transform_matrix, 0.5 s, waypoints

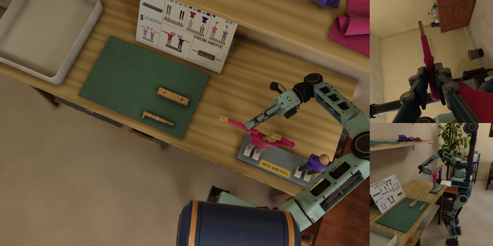R 343 161 286, -82 58 0, 0 0 -100, 14. Base. Camera -45 247 1481, 25 10 -96, 39 -92 0
matrix: 0.578 0.003 -0.816 0.343 0.816 0.005 0.578 0.161 0.005 -1.000 0.001 0.286; gripper: 0.014
base: 0.000 0.000 0.000

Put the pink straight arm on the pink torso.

matrix: 0.578 0.006 -0.816 0.343 0.816 -0.003 0.578 0.161 0.001 -1.000 -0.007 0.279; gripper: 0.000
